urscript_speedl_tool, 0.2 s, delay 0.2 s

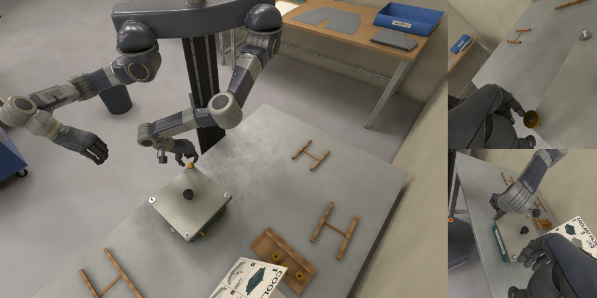R -469 595 498, -1 100 0, 100 1 -4, 40, tips 15 19 124, 21 74 126, 4 74 125, -13 75 122, -28 76 109. L -192 790 601, 0 100 1, -94 0 -35, 20, tips 15 -23 125, 15 -71 125, 6 -43 74, -10 -40 66, -21 -39 59. Base. Camera 916, -4 76 65, 100 5 0

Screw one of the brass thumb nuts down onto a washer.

speedl(in_tool([0.000, 0.000, 0.000, 0.00, 0.00, 0.00]), a=5) # right
rq_move(149) # right
set_thumb([0.000, 0.000, 0.000]) # right
set_index([0.000, 0.000, 0.000]) # right
set_middle([0.000, 0.000, 0.000]) # right
set_ring([0.000, 0.000, 0.000]) # right
set_little([0.000, 0.000, 0.000]) # right
speedl(in_tool([0.008, -0.003, 0.001, 0.01, 0.00, -0.18]), a=5) # left
rq_move(204) # left
set_thumb([0.000, 0.000, 0.000]) # left
set_index([0.000, 0.000, 0.000]) # left
set_middle([0.000, 0.000, 0.000]) # left
set_ring([0.000, 0.000, 0.000]) # left
set_little([0.000, 0.000, 0.000]) # left
set_base([0.000, 0.000, 0.00])
